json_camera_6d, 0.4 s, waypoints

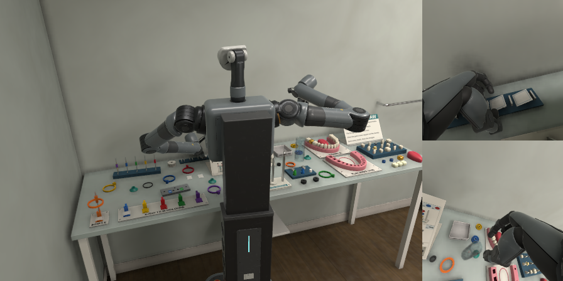R 509 -159 1753, 3 92 40, 22 -40 89, 17, tips 17 23 124, 26 69 125, 6 44 75, -13 40 67. L -55 102 2001, 46 76 47, 40 30 -87, 21, tips 17 -21 107, 26 -73 110, 6 -44 75, -13 -40 67. Base. Camera 1754, -4 -92 -40
{"right": {"position": [0.509, -0.159, 1.753], "rotation": [-0.976, -0.057, 0.211, 0.217, -0.396, 0.892], "gripper": 0.017, "thumb": [0.017, 0.023, 0.124], "index": [0.026, 0.069, 0.125], "middle": [0.006, 0.044, 0.075], "ring": [-0.013, 0.040, 0.067]}, "left": {"position": [-0.055, 0.102, 2.001], "rotation": [0.796, -0.582, 0.168, 0.400, 0.296, -0.868], "gripper": 0.021, "thumb": [0.017, -0.021, 0.107], "index": [0.026, -0.073, 0.110], "middle": [0.006, -0.044, 0.075], "ring": [-0.013, -0.040, 0.067]}, "base": [0.000, 0.000, 0.000]}

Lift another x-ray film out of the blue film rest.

{"right": {"position": [0.509, -0.159, 1.753], "rotation": [-0.976, -0.057, 0.211, 0.217, -0.396, 0.892], "gripper": 0.016, "thumb": [0.017, 0.023, 0.124], "index": [0.026, 0.068, 0.125], "middle": [0.006, 0.044, 0.075], "ring": [-0.013, 0.040, 0.066]}, "left": {"position": [-0.048, 0.112, 2.007], "rotation": [0.795, -0.582, 0.170, 0.401, 0.295, -0.867], "gripper": 0.021, "thumb": [0.017, -0.020, 0.108], "index": [0.026, -0.072, 0.109], "middle": [0.006, -0.044, 0.075], "ring": [-0.013, -0.040, 0.067]}, "base": [0.000, 0.000, 0.000]}
